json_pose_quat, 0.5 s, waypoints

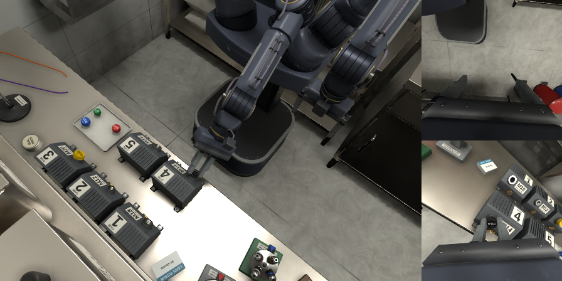R 626 157 76, 71 0 -71, 47 -74 47, 23. L 316 326 164, 0 0 -100, 0 100 0, 110. Camera 893 351 840, -42 -26 -87, -64 77 8
{"right": {"position": [0.626, 0.157, 0.076], "rotation": [0.136, 0.862, 0.331, 0.358], "gripper": 0.023}, "left": {"position": [0.316, 0.326, 0.164], "rotation": [0.001, 0.000, -1.000, 0.000], "gripper": 0.110}}

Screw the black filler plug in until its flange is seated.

{"right": {"position": [0.627, 0.155, 0.076], "rotation": [0.135, 0.862, 0.333, 0.358], "gripper": 0.033}, "left": {"position": [0.316, 0.325, 0.164], "rotation": [0.000, 0.000, -1.000, 0.000]}}
